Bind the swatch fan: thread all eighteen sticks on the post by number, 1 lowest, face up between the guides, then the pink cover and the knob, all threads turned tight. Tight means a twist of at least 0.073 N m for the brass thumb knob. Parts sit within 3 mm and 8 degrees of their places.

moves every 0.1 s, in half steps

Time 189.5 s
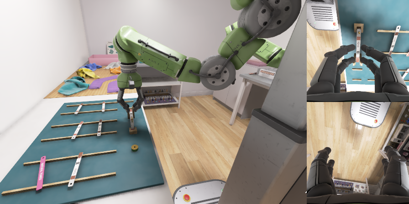C526 R594562432500600500411500454126t518426647i518574647m482574647r482426647e639523375 L476571376501600500402501478012t518514647i518486647m482485647r482514646e547528356

L467502489t500496498i500506498m500505498r500495498
L438508481t500499500i500501500m500502500r500499500
L414514477500502502500
L400518473500504502500r500501501
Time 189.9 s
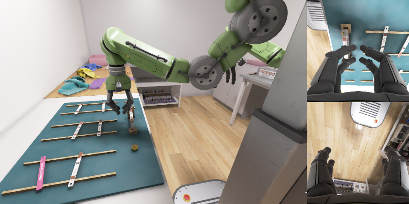C526 R594561432500600500411500454126t518426647i518574647m482574647r482426647e639523375 L463573372501600500402501479008t518512646i518488646m482488646r482512646e536529358

L398518471
L397516469500504502500
L398516471500504502500
L400518471500504502500
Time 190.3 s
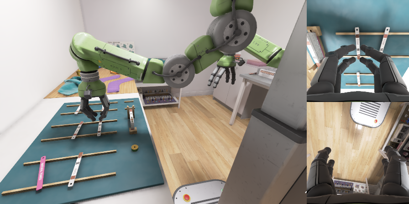C526 R594561432500600500411500454126t518426647i518574647m482574647r482426647e639523375 L441578366501600500402501481010t518513647i518487647m482487646r482513647e515528360

L408518474500504502500
L428520478
L449520485500502504500
L475516491
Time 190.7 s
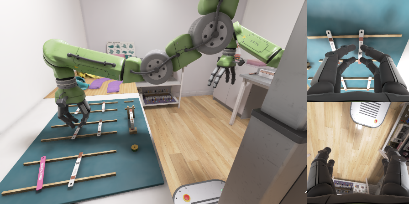C526 R594561432500600500411500454126t518426647i518574647m482574647r482426647e639523375 L424582361501600500401501484010t518513647i518487647m482487646r482513647e500525359

L494512497
L502508500
L504506500
hold
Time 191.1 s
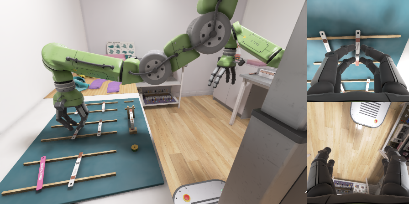C526 R594562432500600500411500454126t518426647i518574647m482574647r482426647e639523375 L423585361500600500401500484010t518513647i518487647m482487646r482513647e500526359

hold
hold
hold
L502504498
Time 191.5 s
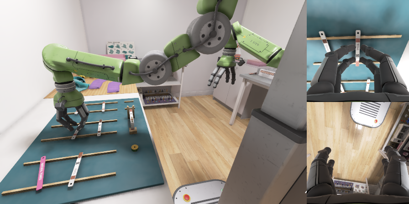C526 R594562432500600500411500454126t518426647i518574647m482574647r482426647e639523375 L423585361500600500401500484010t518513647i518487647m482487646r482513647e500526359

L502510500
L502512500
L502510500
L502506498
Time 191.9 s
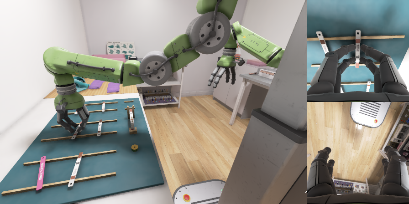C526 R594562432500600500411500454126t518426647i518574647m482574647r482426647e639523375 L423588361500600500401500484010t518513647i518487647m482487646r482513647e500527359

hold
hold
hold
Lt500495500i500505500m500505500r500495500
hold
